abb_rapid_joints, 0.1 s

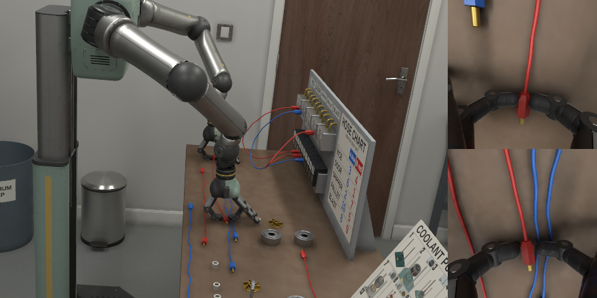R joints 75 48 -116 98 -53 -18 134, 457 -285 0, 5 -2 -100, 100 6 5, 16, tips 0 -12 128, 23 100 131, 0 22 128, -23 101 130. L joints 76 41 -118 102 -53 -21 149, 442 224 0, 6 1 -100, -100 -1 -6, 8, tips 0 15 127, 23 -92 138, 0 -10 130, -23 -90 138. Torso joints 888. Base. Camera 314 -1883 818, 7 94 -34, 99 -4 9
T_ROB_R: MoveAbsJ [75.1,47.6,-115.8,98.2,-53.1,-17.7,134.3], vmax, fine, tool0;
T_ROB_R: g_MoveTo 15.7;
T_ROB_R: Set_thumb [0.0,-11.7,127.9];
T_ROB_R: Set_index [23.0,100.4,131.2];
T_ROB_R: Set_middle [0.0,21.7,128.2];
T_ROB_R: Set_ring [-23.0,101.2,130.5];
T_ROB_L: MoveAbsJ [76.0,40.6,-118.2,101.9,-53.5,-21.3,148.6], vmax, fine, tool0;
T_ROB_L: g_MoveTo 7.8;
T_ROB_L: Set_thumb [0.0,15.3,127.2];
T_ROB_L: Set_index [23.0,-92.4,137.6];
T_ROB_L: Set_middle [0.0,-10.2,129.8];
T_ROB_L: Set_ring [-23.0,-90.2,137.9];
Set_torso [888.0];
Set_base [0.0,0.0,0.0];

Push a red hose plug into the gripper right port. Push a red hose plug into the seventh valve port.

T_ROB_R: MoveAbsJ [74.8,47.3,-115.9,97.7,-53.0,-17.5,134.2], vmax, fine, tool0;
T_ROB_R: g_MoveTo 0.0;
T_ROB_R: Set_thumb [0.0,-4.3,121.9];
T_ROB_R: Set_index [23.0,97.9,133.2];
T_ROB_R: Set_middle [0.0,5.1,121.2];
T_ROB_R: Set_ring [-23.0,98.2,133.0];
T_ROB_L: MoveAbsJ [75.8,40.1,-118.2,100.8,-54.1,-19.5,148.4], vmax, fine, tool0;
T_ROB_L: g_MoveTo 0.0;
T_ROB_L: Set_thumb [0.0,-1.1,114.7];
T_ROB_L: Set_index [23.0,-89.2,139.7];
T_ROB_L: Set_middle [0.0,11.5,117.5];
T_ROB_L: Set_ring [-23.0,-83.7,141.7];
